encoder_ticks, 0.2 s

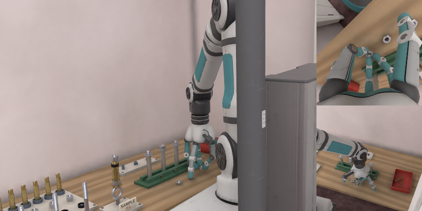R joints 37 0 135 0 45 -33, 342 -214 851, 0 0 -100, 100 -7 0, 16, tips 0 -15 145, 93 -30 143, 10 13 146, -10 13 146, -93 -30 143. Torso joints 538. Camera -417 850 1337, 65 -73 -20, -76 -65 -5
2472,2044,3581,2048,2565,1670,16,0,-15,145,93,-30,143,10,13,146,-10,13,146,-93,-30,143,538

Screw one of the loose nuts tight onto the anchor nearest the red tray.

2472,1991,3554,2048,2645,1670,1,0,-5,139,91,-30,145,4,6,141,-3,4,140,-90,-29,145,538
